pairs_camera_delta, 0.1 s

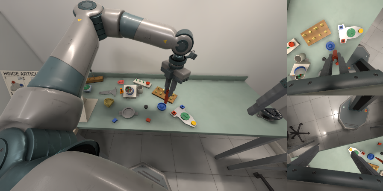R 419 71 293, 0 68 73, -90 -31 29, 128. L 137 -15 533, -1 68 73, 56 61 -56, 19. Base. Head 25 47. Camera 563, 0 -68 -73

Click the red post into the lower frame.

R: position x=+0 y=+0 z=+0 rotation rx=+0.1 ry=+0.0 rz=+0.0 | L: position x=+54 y=+36 z=+3 rotation rx=+0.0 ry=-0.7 rz=-1.4 grip=-19 | base forward=+0 left=+0 turn_left=+0.0
